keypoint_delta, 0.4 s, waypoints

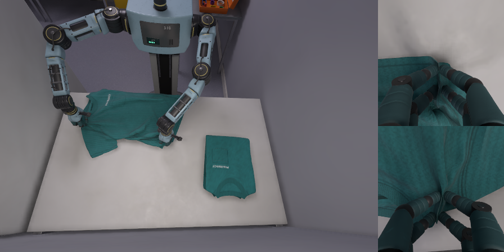R -541 1026 490, 0 100 0, -8 0 -100, 1, tips 18 -7 131, 19 11 131, -19 2 130, -19 -15 130. L -40 1019 387, 0 100 0, -40 0 -92, 0, tips 19 4 132, 19 -11 132, -19 -9 133, -19 7 132. Base. Camera 1056, 8 90 43, 100 -9 0

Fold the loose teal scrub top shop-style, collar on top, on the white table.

R500449497501499495501499504t500528482i500460470m500465469r500536476 L518434511502501497499501499t500469478i500544466m500544465r500459466 B500500501
